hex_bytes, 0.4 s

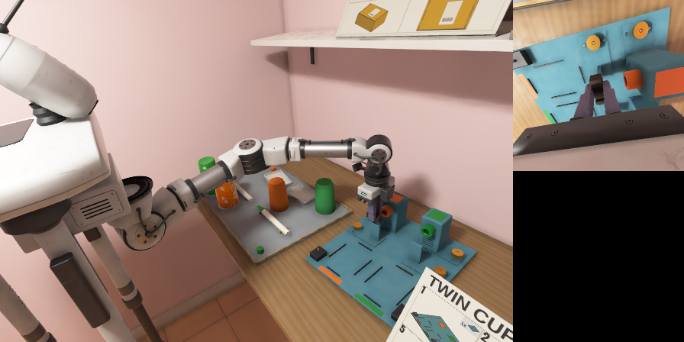R 277 597 719, 0 100 0, 82 0 58, 17. Base. Camera 1508, -7 48 88, 99 15 0

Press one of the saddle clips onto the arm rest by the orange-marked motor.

7DF82A839800800800FF8800800800
